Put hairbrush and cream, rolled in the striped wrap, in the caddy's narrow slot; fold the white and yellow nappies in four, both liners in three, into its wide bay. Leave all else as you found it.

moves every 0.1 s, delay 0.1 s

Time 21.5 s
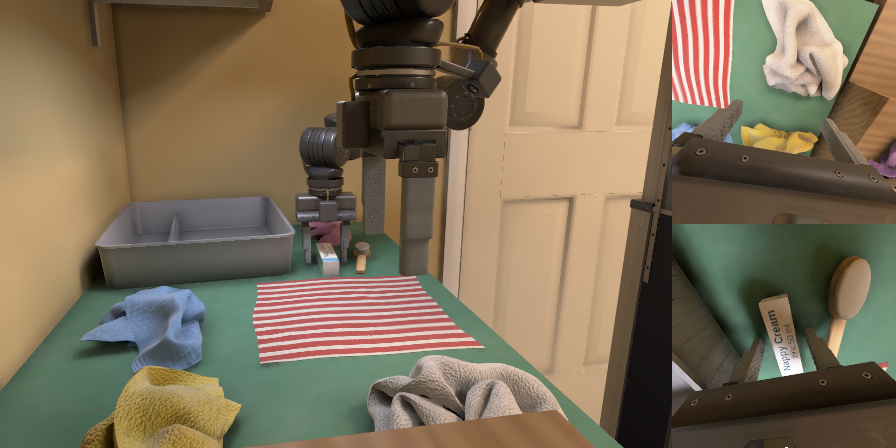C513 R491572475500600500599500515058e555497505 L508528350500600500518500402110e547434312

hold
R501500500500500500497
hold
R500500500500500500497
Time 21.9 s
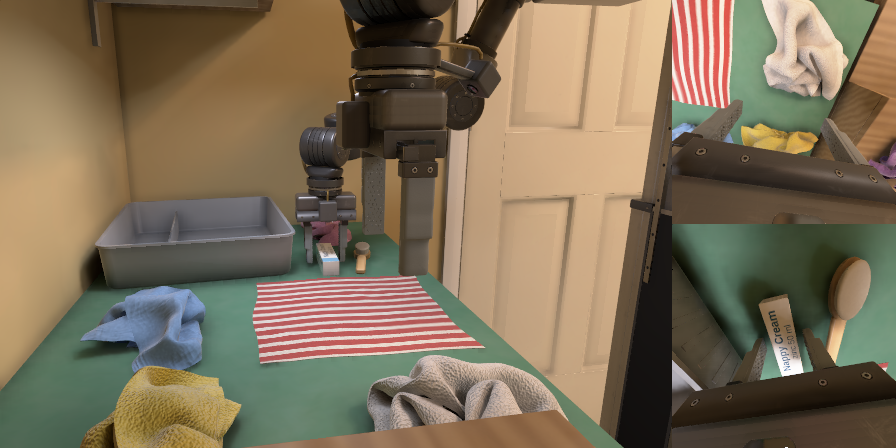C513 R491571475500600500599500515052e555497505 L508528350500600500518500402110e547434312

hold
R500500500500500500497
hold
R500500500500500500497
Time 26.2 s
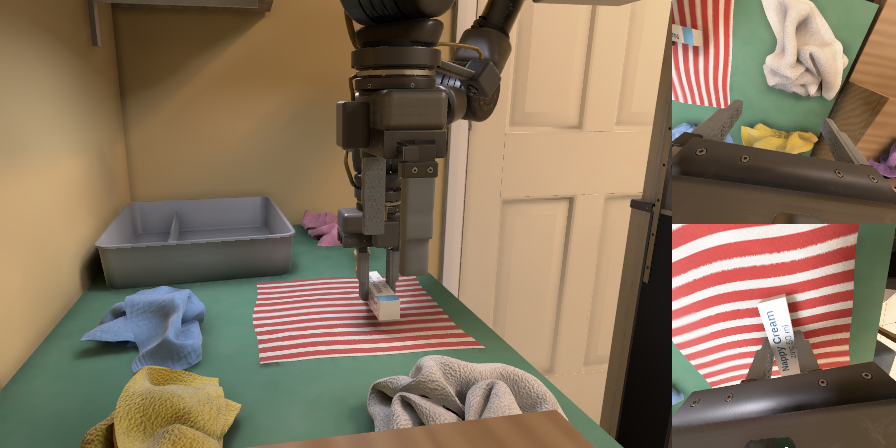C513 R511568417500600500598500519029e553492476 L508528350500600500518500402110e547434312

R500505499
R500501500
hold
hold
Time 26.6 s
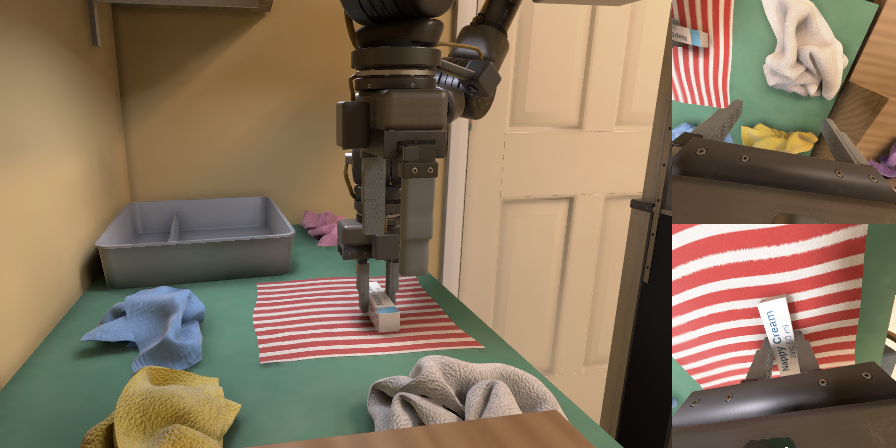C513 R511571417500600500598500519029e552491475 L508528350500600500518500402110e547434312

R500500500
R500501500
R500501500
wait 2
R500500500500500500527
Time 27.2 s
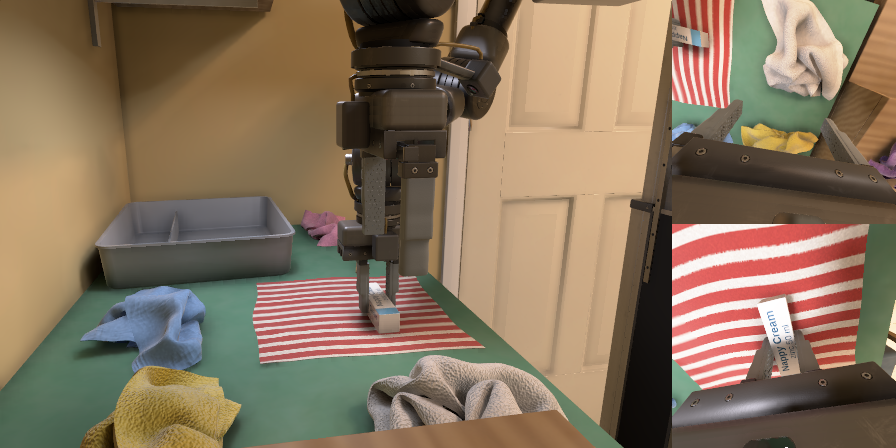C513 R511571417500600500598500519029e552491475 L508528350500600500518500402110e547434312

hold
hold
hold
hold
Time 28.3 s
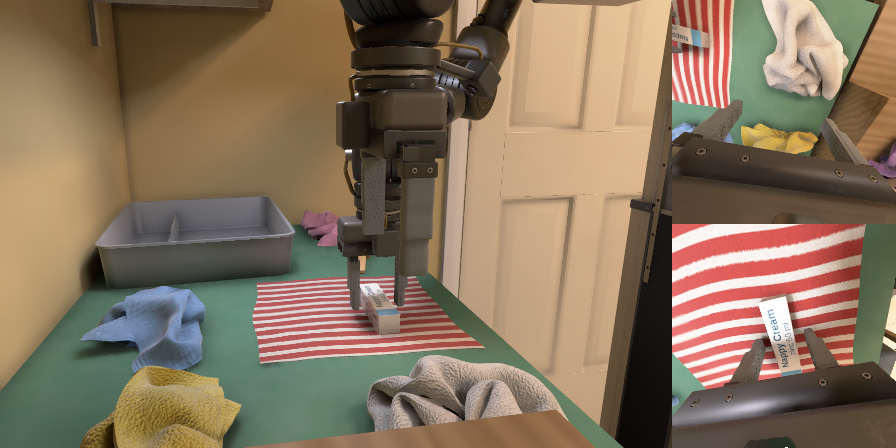C513 R511568417500600500598500519056e554492476 L508529350500600500518500402110e547434312

R500480528500502500500e514511515
R499489542500504500503e519514521
R499497553501505500500
R499499557501506500500
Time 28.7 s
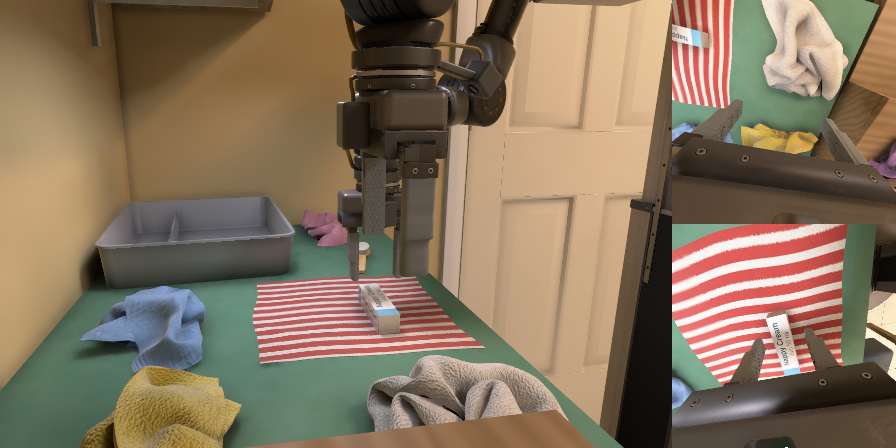C513 R511561429500600499599500515056e561497483 L508529350500600500518500402110e547434312

R499500558500506500500
R499501558500505500500
R499501558501505500500
R499500557501505500500
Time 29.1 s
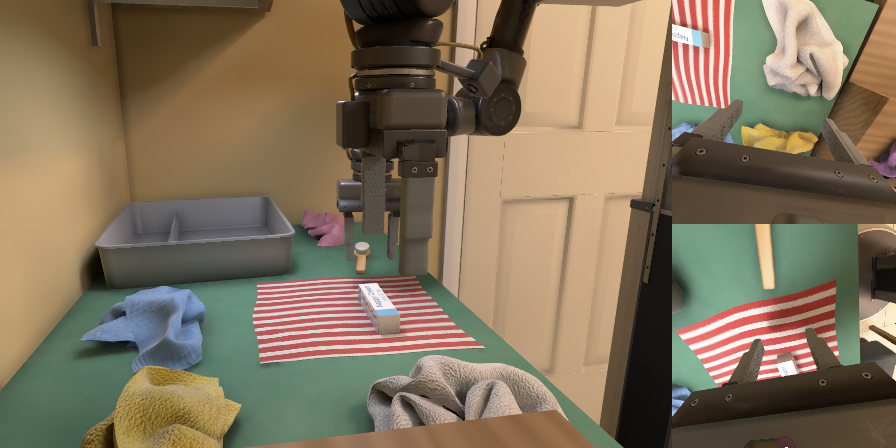C513 R511561448500600499600500509059e568500489 L508528350500600500518500402110e547434312

R499500557501506500500
R499500557500506500503
R499501556500505500500
R499502553501505500500
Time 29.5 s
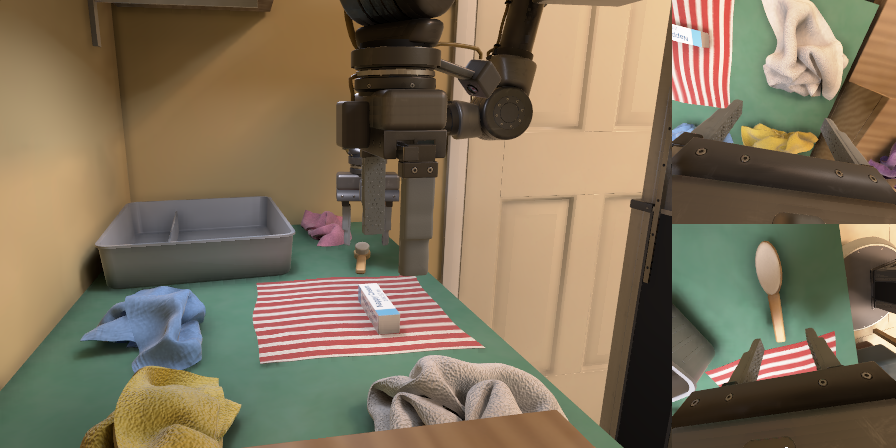C513 R510561470500600500600500501059e576502493 L508528350500600500518500402110e547434312

R499508542
R499514529501502500500
R499520516500501500500
R499523509
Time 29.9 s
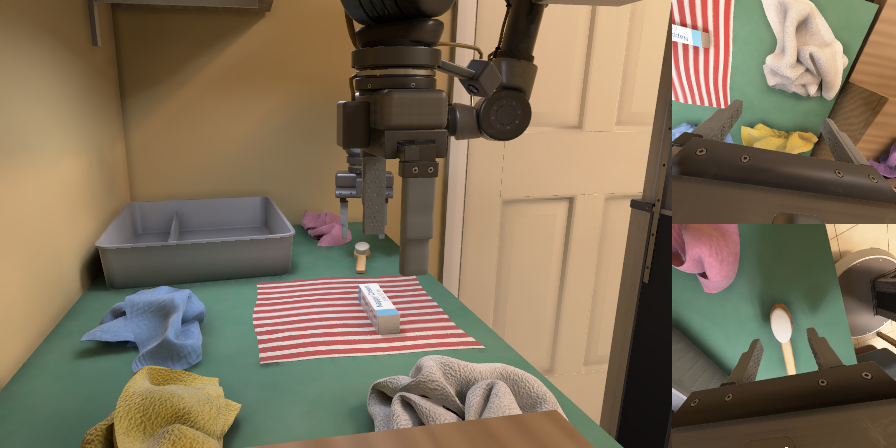C513 R510565488500600500600500497062e577503503 L508528350500600500518500402110e547434312

R500521505
R500516503
R500509501
hold
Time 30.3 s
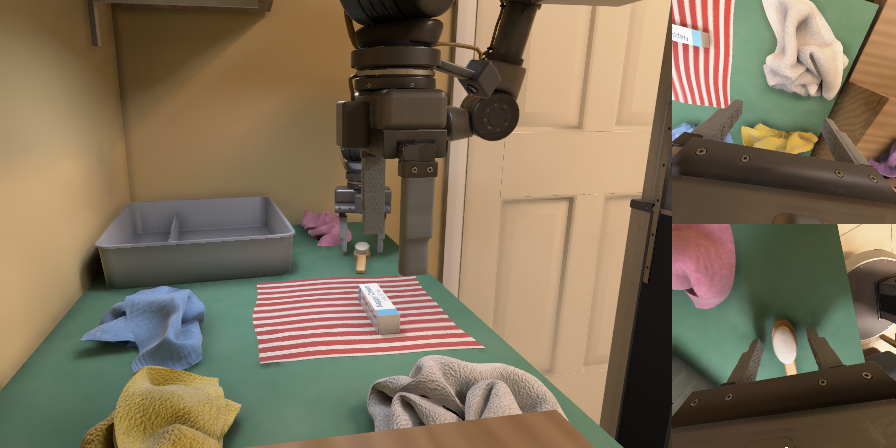C513 R510572490500600500600500496062e575502511 L508528351500600500518500402110e547434312

hold
hold
R500500500500500500496
hold
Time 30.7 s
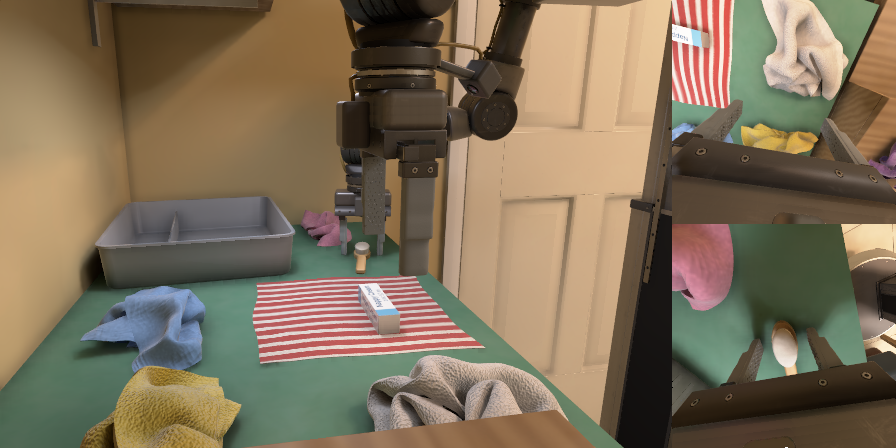C513 R509572490500600500600500496062e575502513 L508528350500600500518500402110e547434312

hold
R500499500500500500496
hold
R500500500500500500496
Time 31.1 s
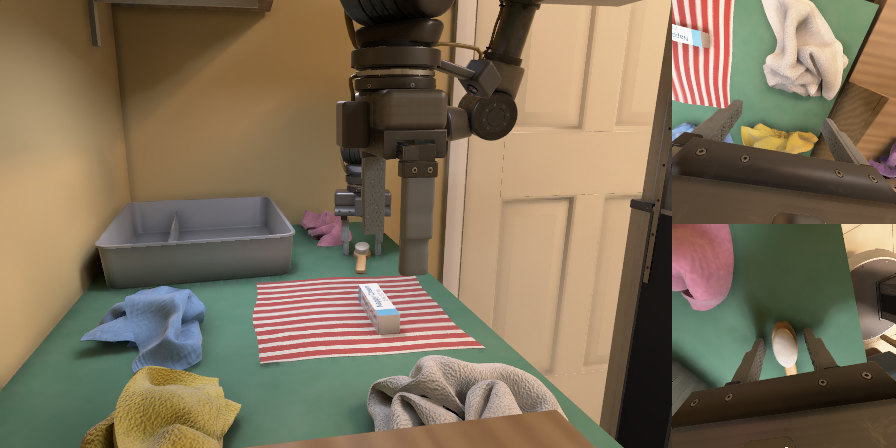C513 R509572490500600500600500496054e575502513 L508528350500600500518500402110e547434312

hold
R500500500500500500496
hold
R500499500500500500496
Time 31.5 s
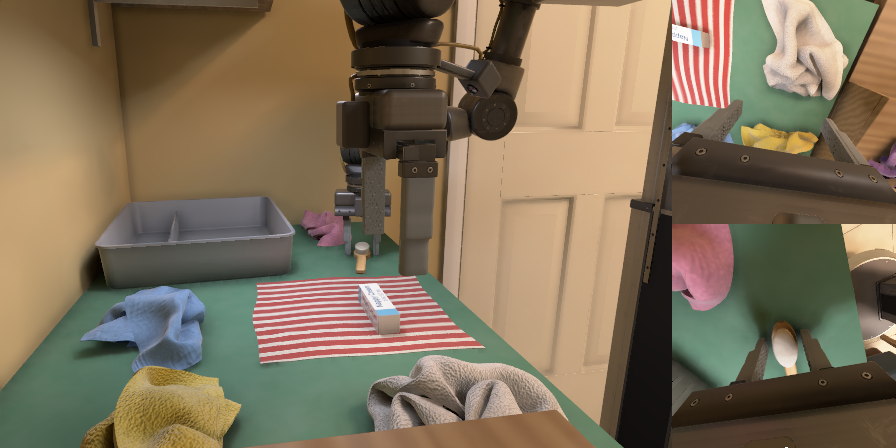C513 R509572490500600500600500496046e575502512 L508528350500600500518500402110e547434312

hold
R500500500500500500496
hold
R500500500500500500496
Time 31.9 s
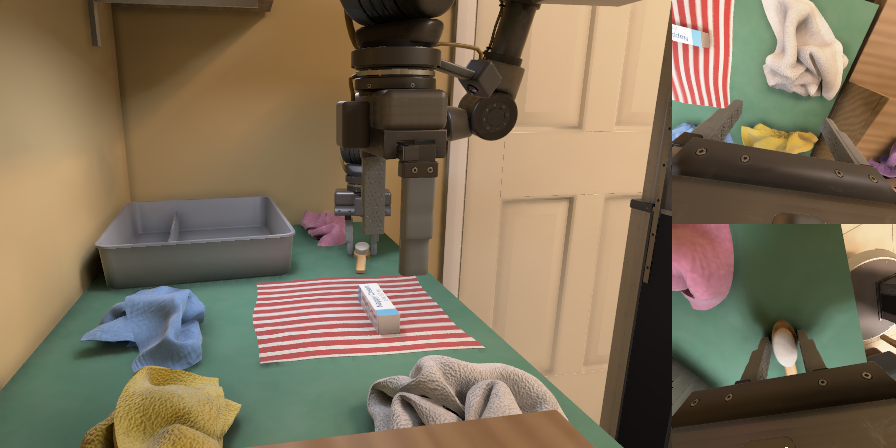C513 R509572490500600500600500496038e575502512 L508528350500600500518500402110e547434312

hold
R501500500500500500496
hold
hold
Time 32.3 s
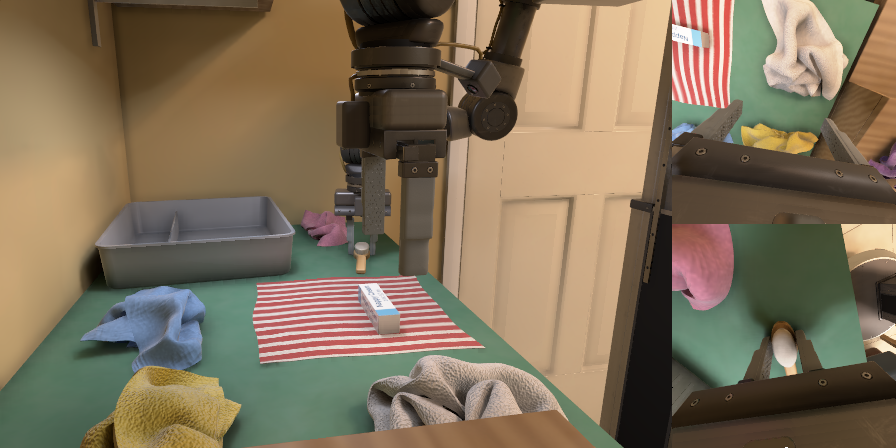C513 R510572490500600500600500496033e575502512 L508528350500600500518500402110e547434312

R500500500
R500500500500500500496
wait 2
R499494498
R498487496
R495478491
R494475486
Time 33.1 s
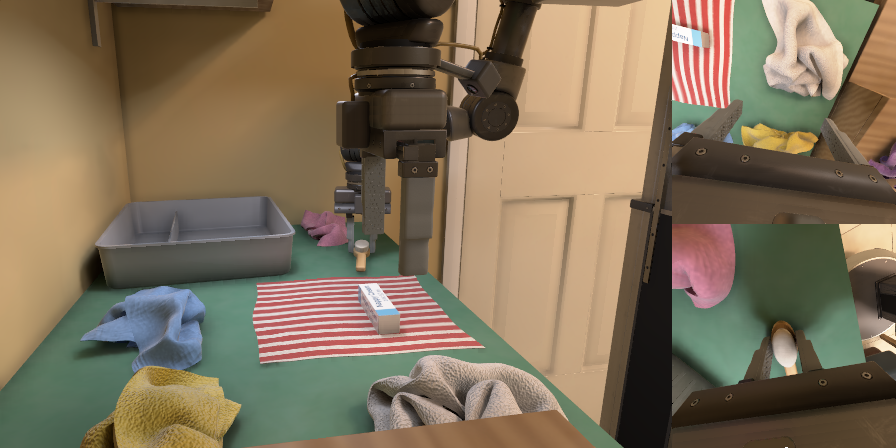C513 R509570489500600500600500496032e575502510 L508528351500600500518500402110e547434312

R493479475500498500500
R492487465500495499500
R490494456500493500500
R489498453500493500500
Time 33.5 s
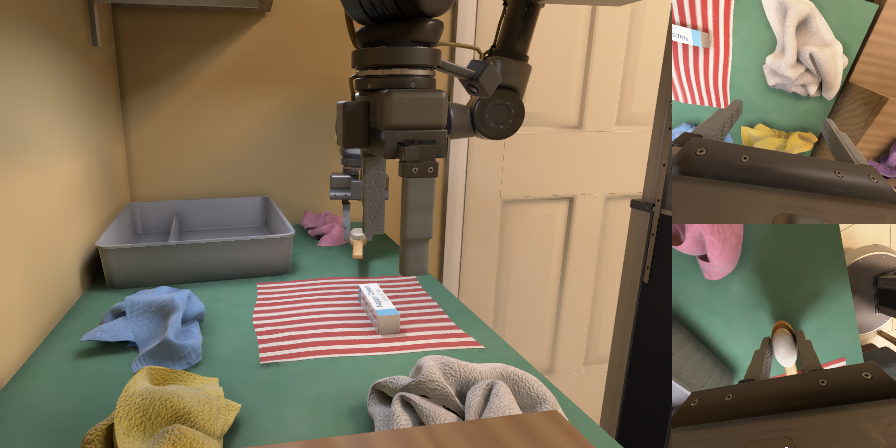C513 R507562481500600500600500499032e573502498 L508528350500600500518500402110e547434312

R490500451500493500500
R490500449500493500500
R490500449499493500500
R490500450499493500500
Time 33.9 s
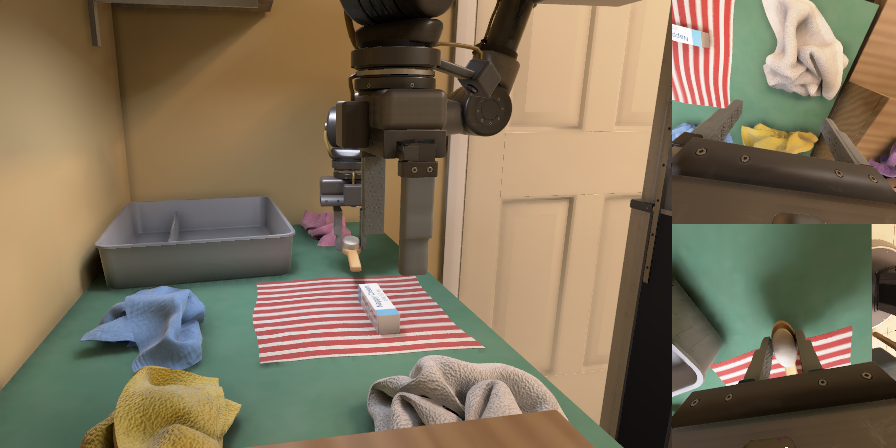C513 R503562462500600501600500508032e564500495 L508528351500600500518500402110e547434312

R491502455499494500500
R494505461500495500500
R497510471499497500500
R500514479
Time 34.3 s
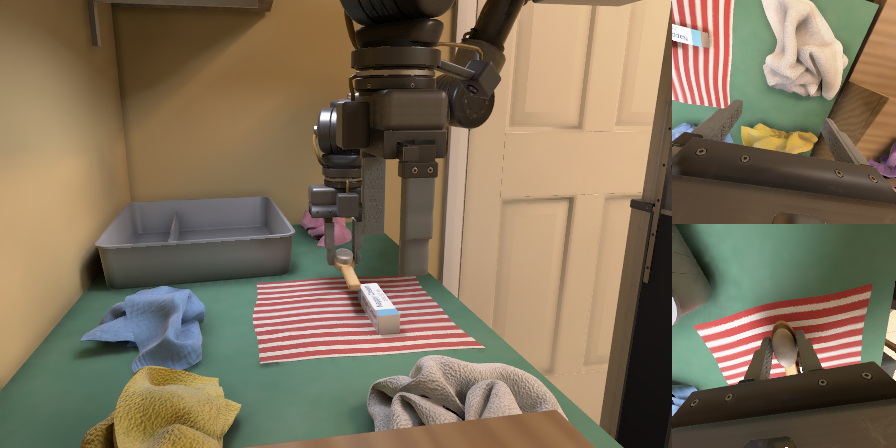C513 R499564442500600501598500517032e552494488 L508529350500600500518500402110e547434312

R502514488
R502511492
hold
R501502498
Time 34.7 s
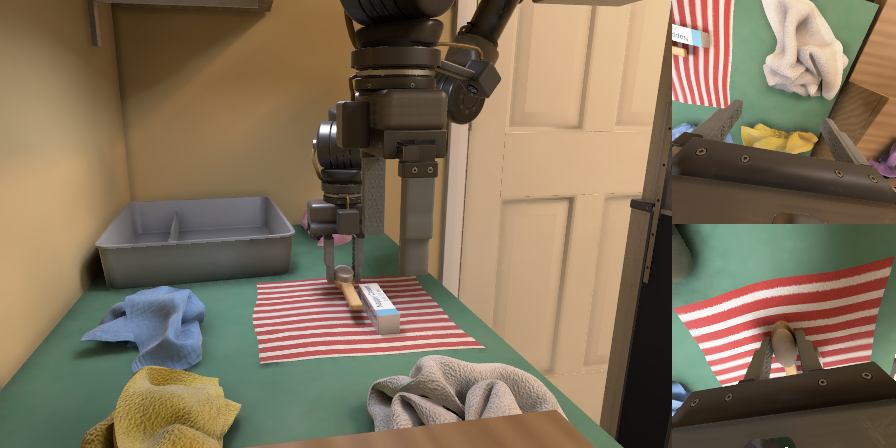C513 R499568438500600500598500518032e550493487 L508528350500600500518500402110e547434312

hold
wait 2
R501502501
R502503501
R504506501
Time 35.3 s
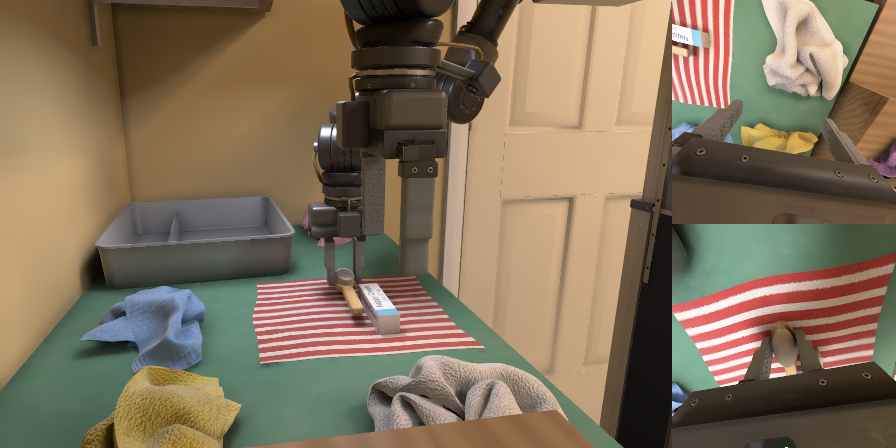C513 R500569437500600499598500518032e550493487 L508528350500600500518500402110e547434312

R505506501
R505506501
R503504501
R502503500
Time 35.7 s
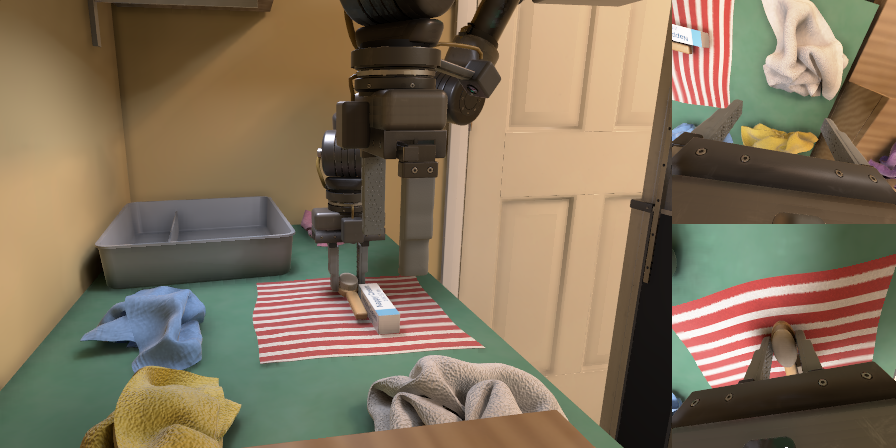C513 R501571438500600500598500518032e551493488 L508528350500600500518500402110e547434312

hold
hold
hold
R500499500500500500518
hold
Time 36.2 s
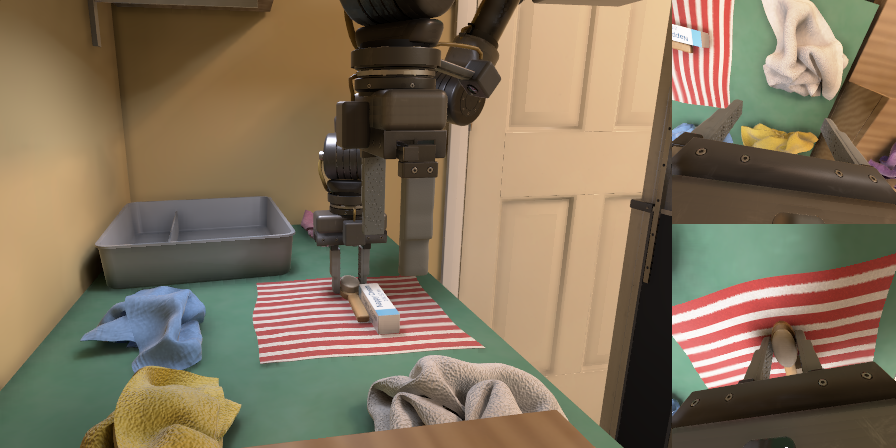C513 R502572438500600499598500518032e551494488 L508528350500600500518500402110e547434312

hold
hold
hold
hold
R501494501
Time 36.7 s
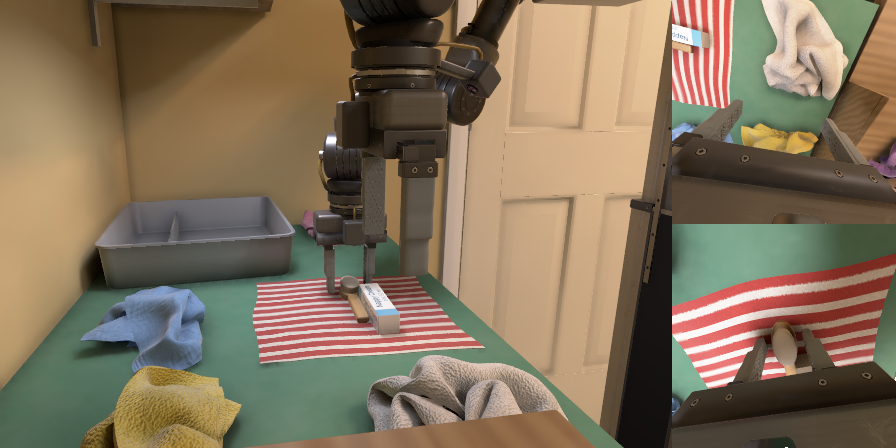C513 R502572438500600499598500518050e551494488 L508528350500600500518500402110e547434312

R502486501
R503477500
R503472500
R503474500
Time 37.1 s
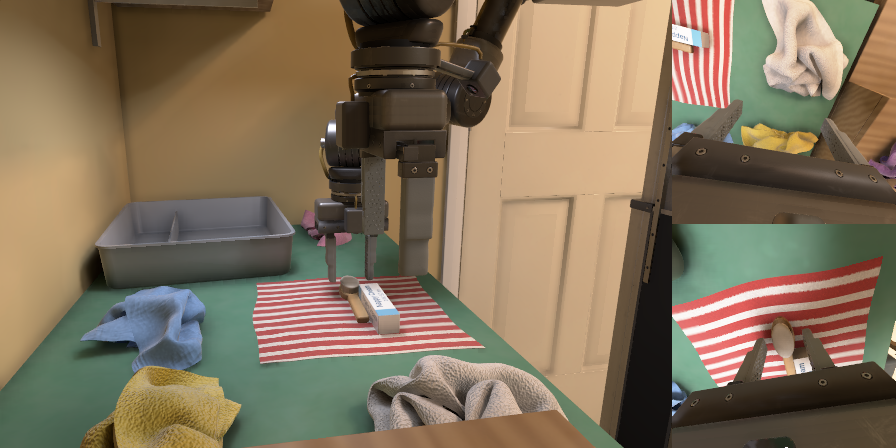C513 R502566438500600499598500518050e553495488 L508528350500600500518500402110e547434312

R501480501501500500500
R501489501
hold
hold
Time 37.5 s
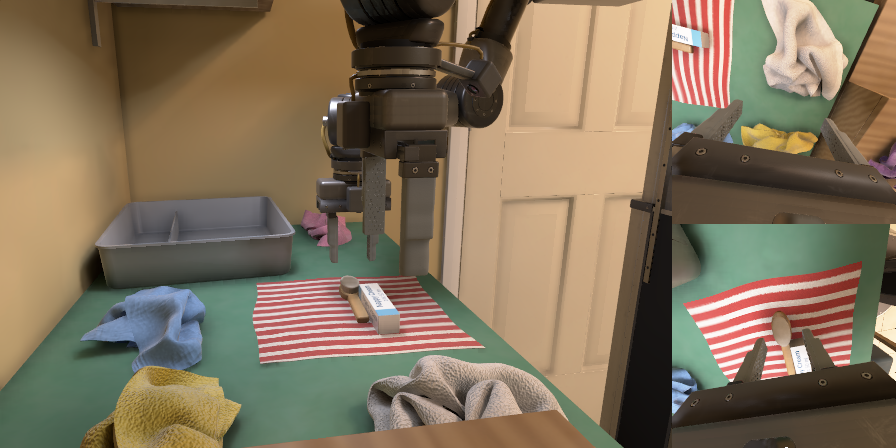C513 R503559438500600500598500518050e557496484 L508528350500600500518500402110e547434312

hold
R507500497500500500496
R515500493
R526501489
R533502487500500500496
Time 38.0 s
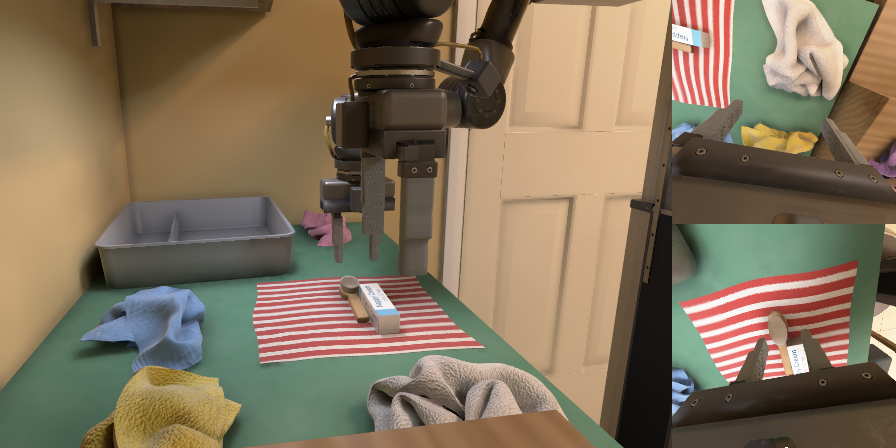C513 R505559437500600500598500518046e559496484 L508529350500600500518500402110e547434312

R536503485
R537503485500499500496
R535506485
R531510487500500500496
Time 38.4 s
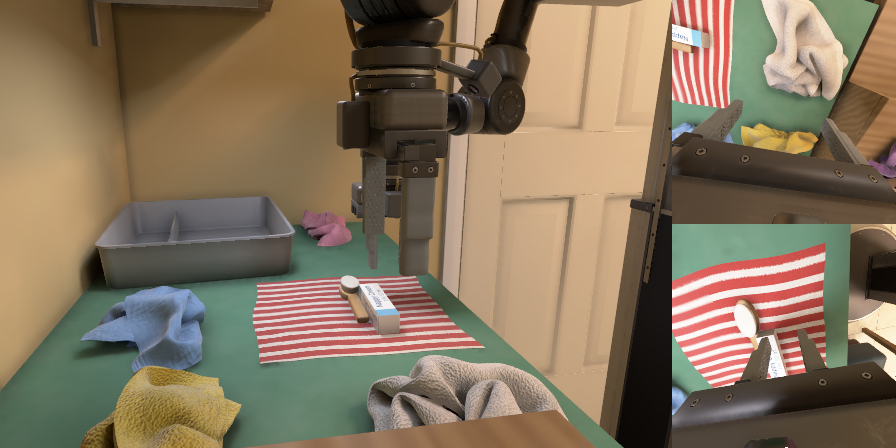C513 R520560431500600500598500519038e570500483 L508528350500600500518500402110e547434312

R522515490
R516519494500500499496
R507521497
R503520499
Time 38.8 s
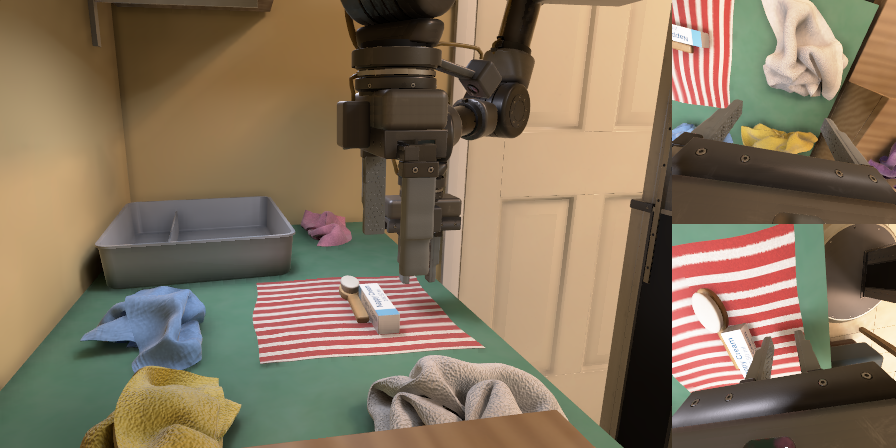C513 R528565428500600500598500518030e570500486 L508528350500600500518500402110e547434312

R500516500
R500511500
R500506500
hold
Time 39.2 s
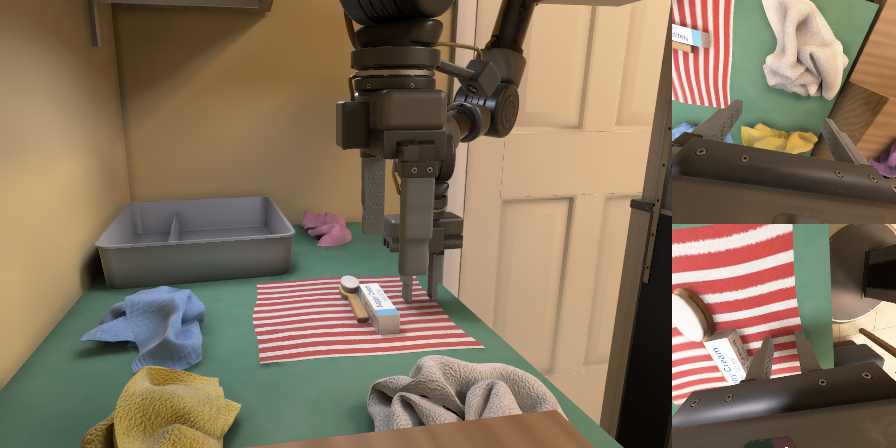C513 R529572427501600500598499519030e567500488 L508528350500600500518500402110e547434312

hold
hold
R500501500
R500502500
R500502500
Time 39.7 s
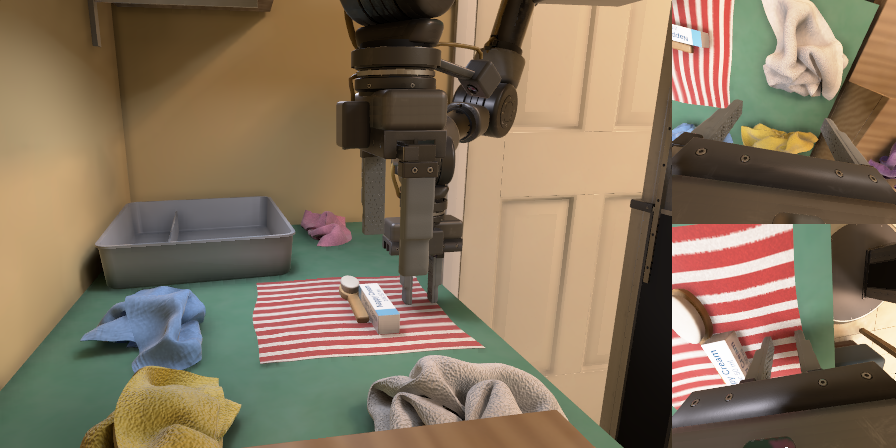C513 R529573427501600500598499519030e566500488 L508528350500600500518500402110e547434312

R500502500
R500503500
R500504500
R499504500500500500494
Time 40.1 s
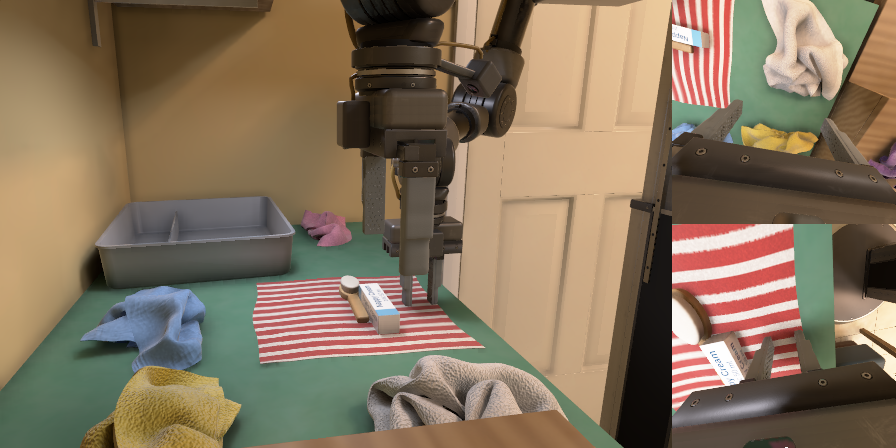C513 R529573427500600500598500519030e566499488 L508528350500600500518500402110e547434312

R498503500
R497502500500500500490
R496502500500500500490
R496503500500500500491
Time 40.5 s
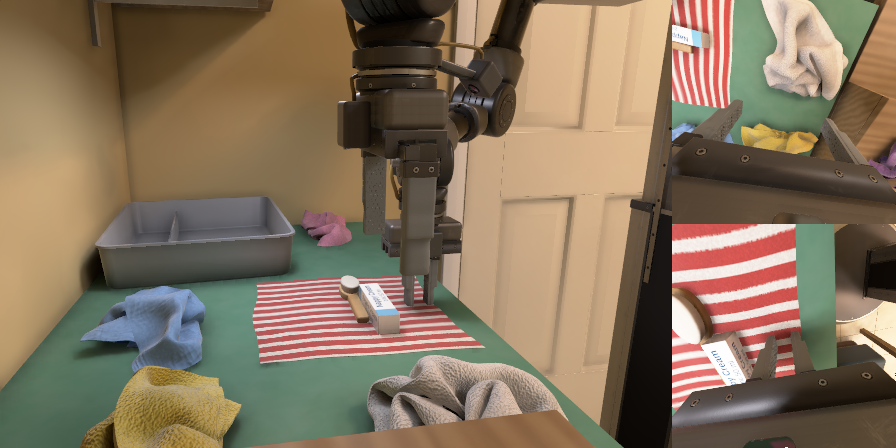C513 R528573427500600500598500519017e565499488 L508528350500600500518500402110e547434312

R496502500
R496502500500500501496
R495502499 L499500500
R495502499500501500495
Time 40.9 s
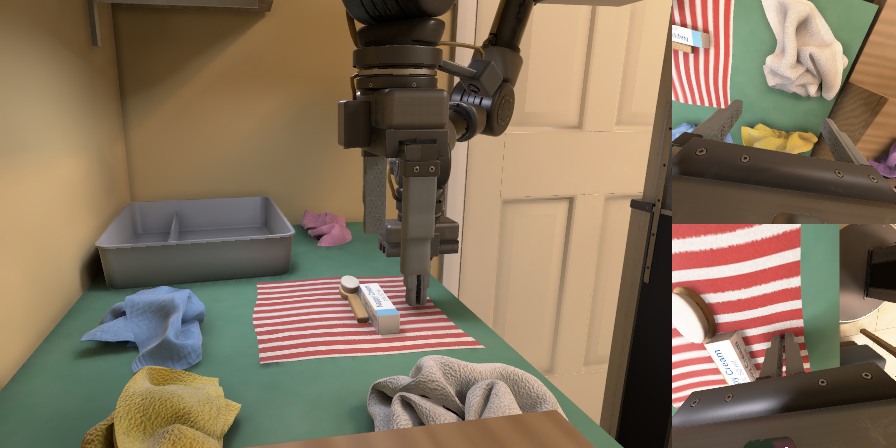C513 R527573427500600500598500519006e564499487 L508528350500600500518500402110e547434312

R495502499
hold
hold
hold
hold
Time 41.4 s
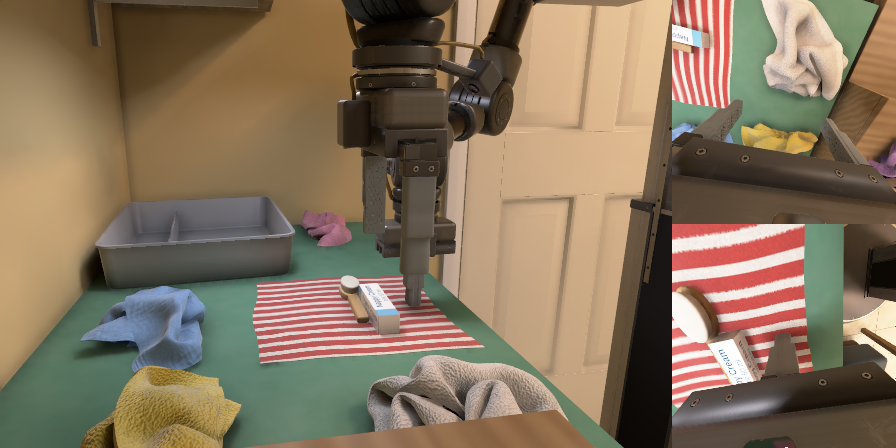C513 R526573427501600500598499518000e564498487 L508528351500600500518500402110e547434312

R499503500
R501502500
R504502501
R508502502
R512502503
R514503503
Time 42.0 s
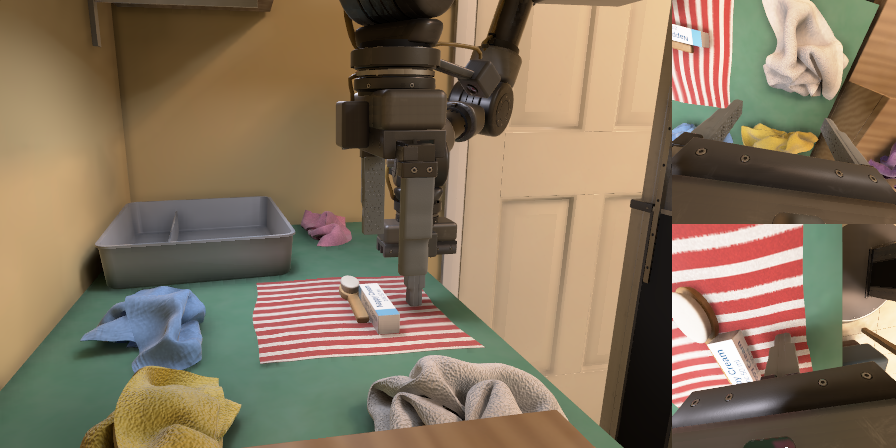C513 R527573427500600500598500518000e565499487 L508529350500600500518500402110e547434312

R514503503
R514503503
R514503503
R514503503
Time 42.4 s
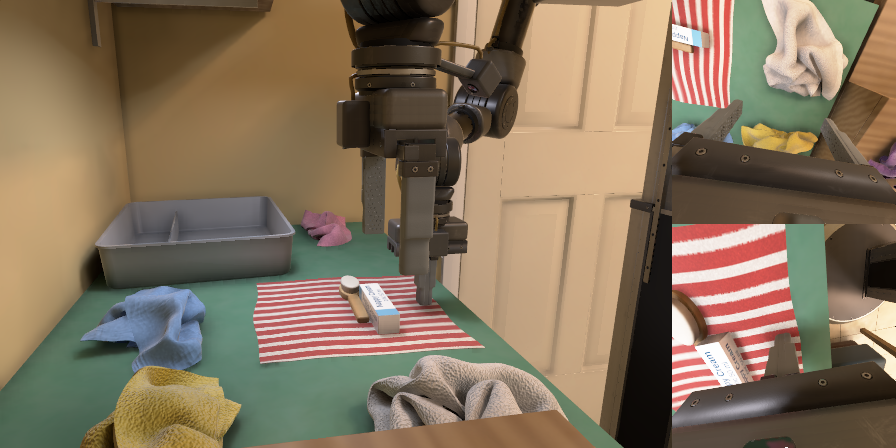C513 R531573427500600500598500518000e568500490 L508528350500600500518500402110e547434312

R514503503
R515503504
R515503504
R515503503
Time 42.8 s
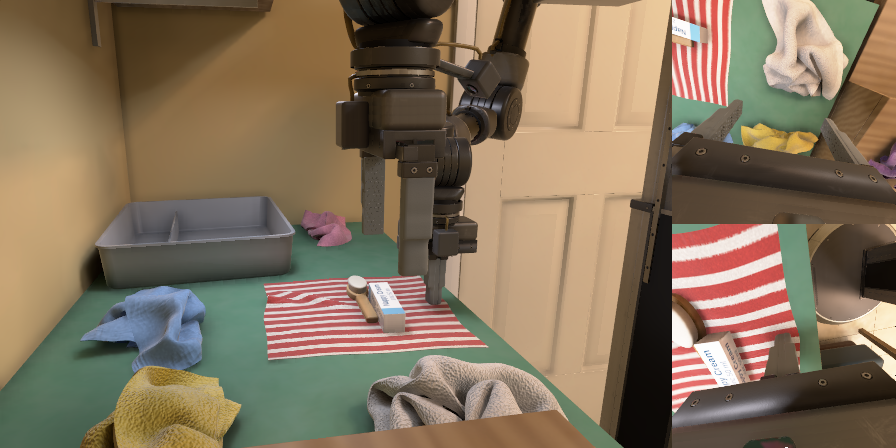C513 R536573428500600500598500518000e571501491 L508528350500600500518500402110e547434312

R514503503
R515503503
R514503503
R512503503
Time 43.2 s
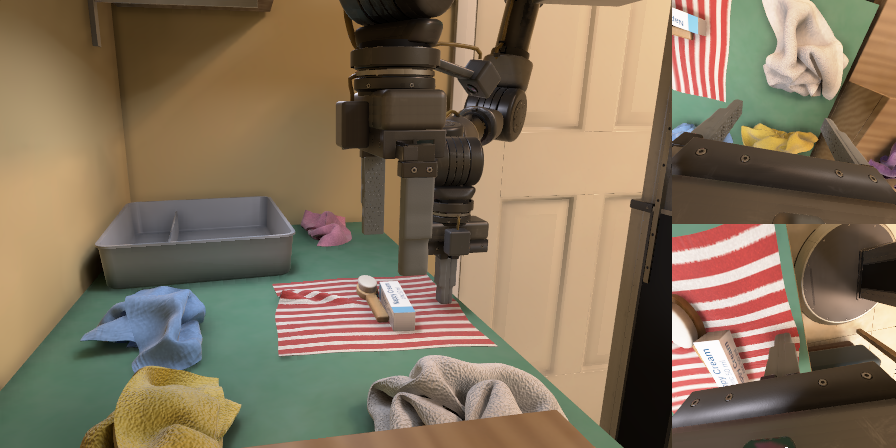C513 R540573429500600500598500518000e574502493 L508528350500600500518500402110e547434312

R509503503
hold
hold
hold
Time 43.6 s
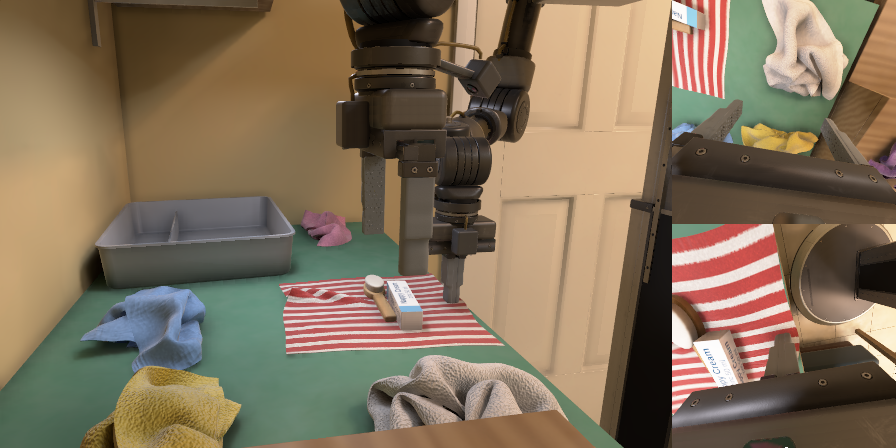C513 R542573429500600500598500518000e575502494 L508528350500600500518500402110e547434312

R500498500500500500500
R499496500
R491496498500499499500
R484497495
R478499493
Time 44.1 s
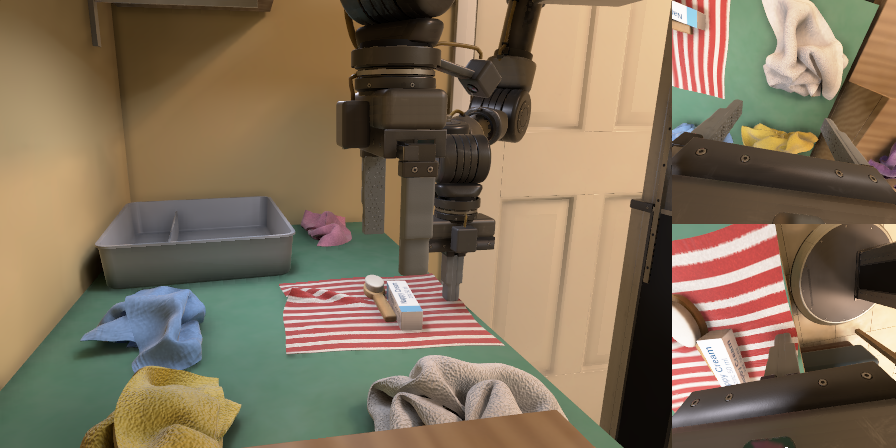C513 R540572429500600500598500519000e574502491 L508528351500600500518500402110e547434312

R478501493
R484504495
R490505498
R496504500
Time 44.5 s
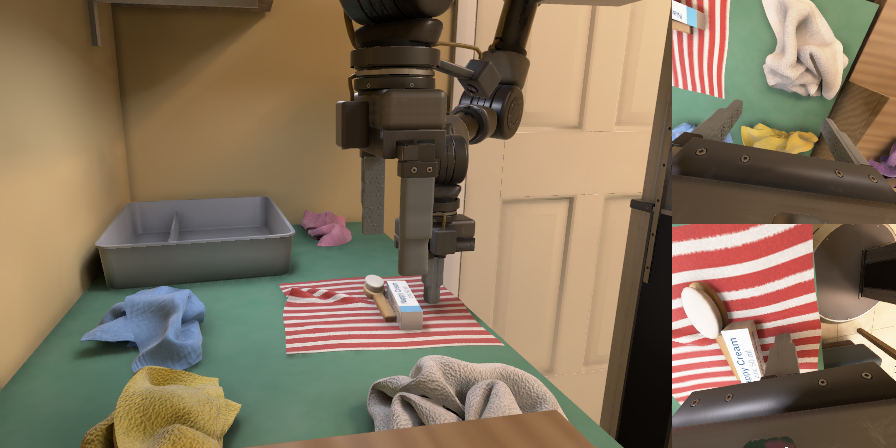C513 R533572427501600500598499519000e569500489 L508528350500600500518500402110e547434312

hold
hold
hold
R500502501
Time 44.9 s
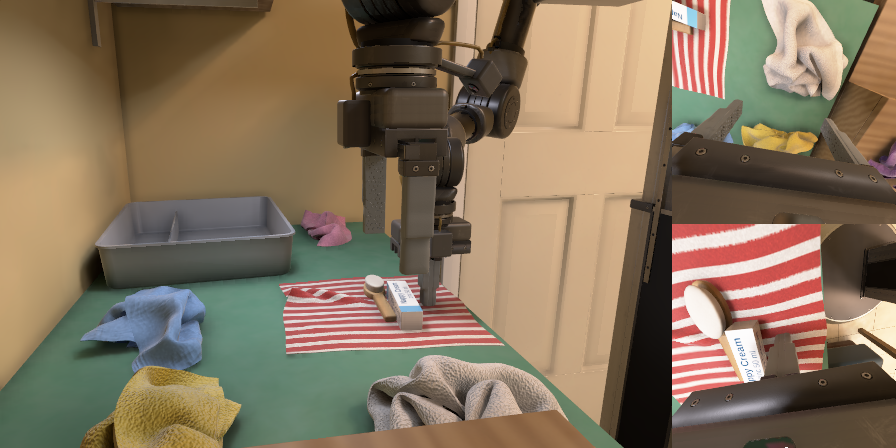C513 R532573427501600500598499519000e568500488 L508528350500600500518500402110e547434312

hold
R500503501
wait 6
R503502501
R505502502
R508503502
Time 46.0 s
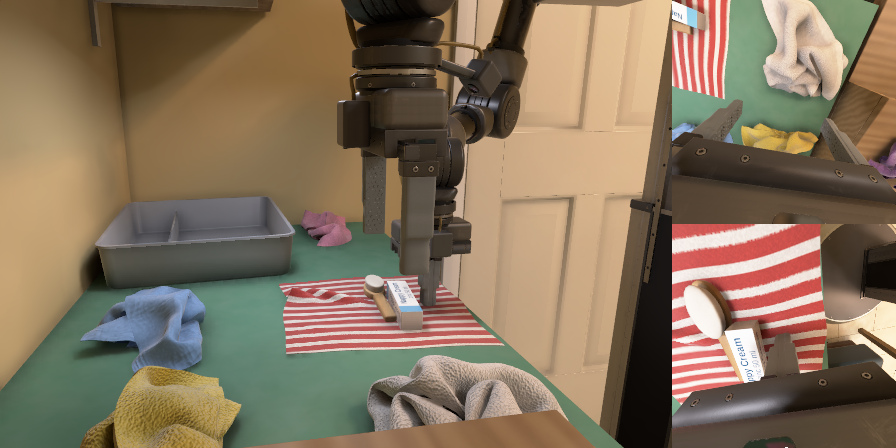C513 R532573427500600500598500519000e568500488 L508528350500600500518500402110e547434312

R510503503
R511503503500500500500
R512503503
R511503502
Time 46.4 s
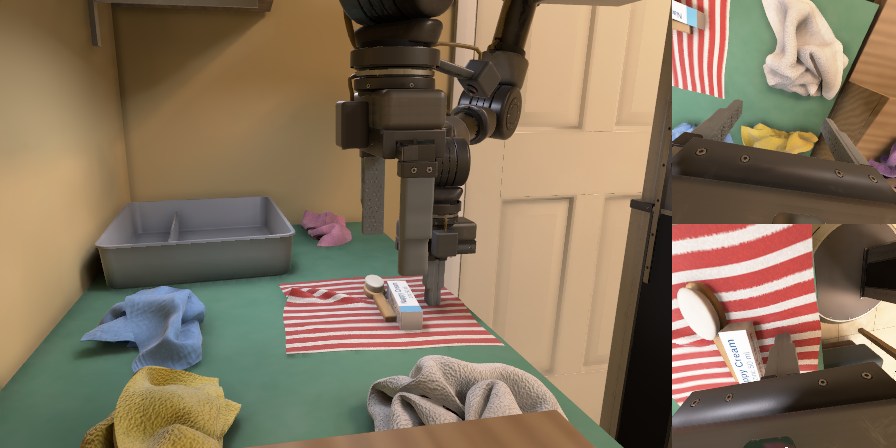C513 R534573427499600500598501518000e570501490 L508528350500600500518500402110e547434312

R511503502
R511503503
R511503503
R511503503
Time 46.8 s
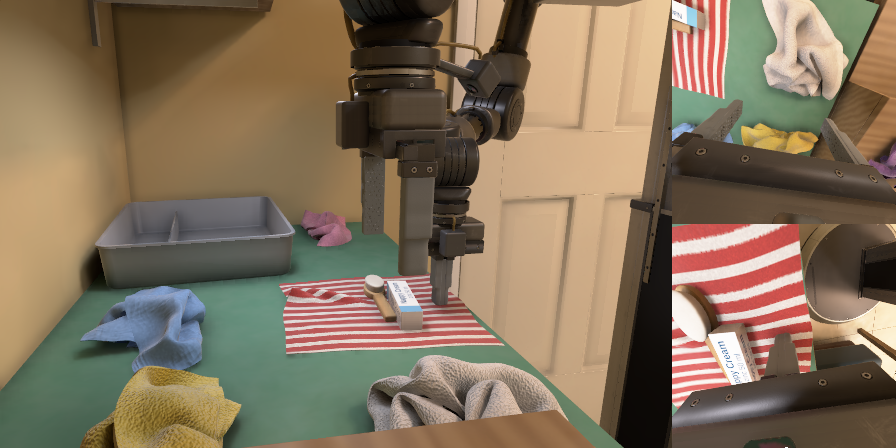C513 R537573427499600500598501519000e572501491 L508528350500600500518500402110e547434312

R511503503
R511503503
R511504503
hold
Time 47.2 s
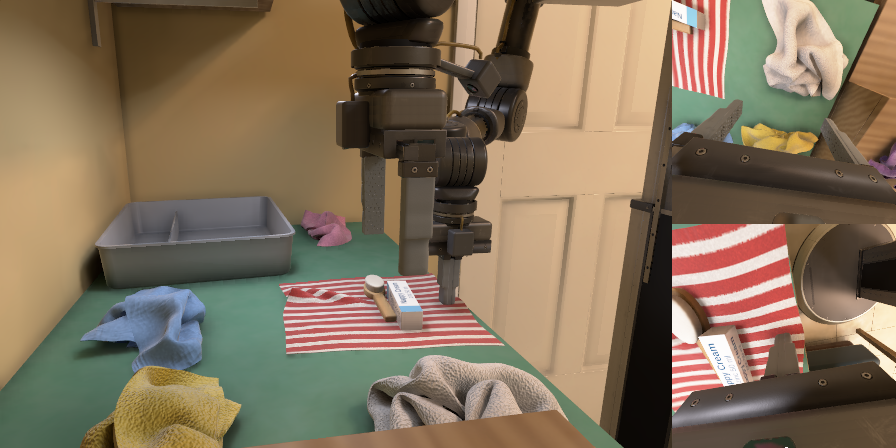C513 R540573428499600499598501519000e574502492 L508528350500600500518500402110e547434312

hold
R505504502
hold
hold
R502497501
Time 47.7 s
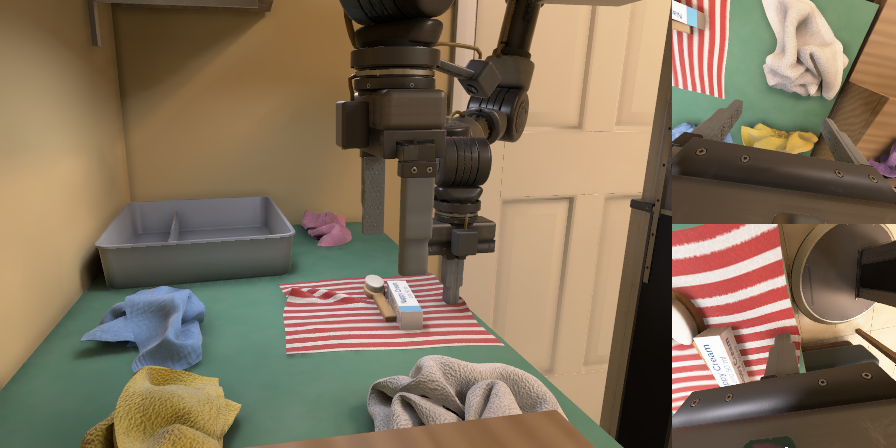C513 R541573428499600499598501518000e574502493 L508528350500600500518500402110e547434312

R503495502500500500510
R503493502500500504508
R503494502499500509515
R502495501498500513500
